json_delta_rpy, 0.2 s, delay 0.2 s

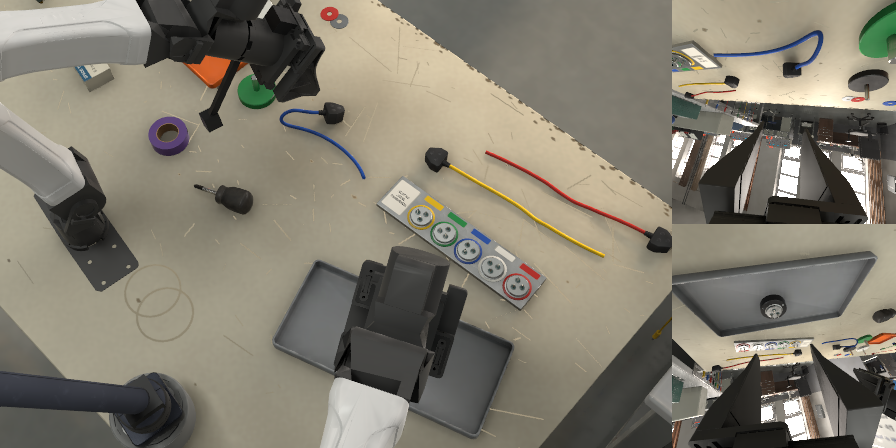R 283 -134 127, 44 39 -81, -58 81 7, 66. L 417 239 128, 74 -17 -65, 23 97 0, 50. Camera 64 -371 1068, 24 38 -89, 80 -60 -4

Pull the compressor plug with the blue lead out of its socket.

{"right": {"position": {"x": -0.3, "y": -0.2, "z": 1.2}}, "left": {"position": {"x": -0.4, "y": 0.1, "z": 0.5}}}
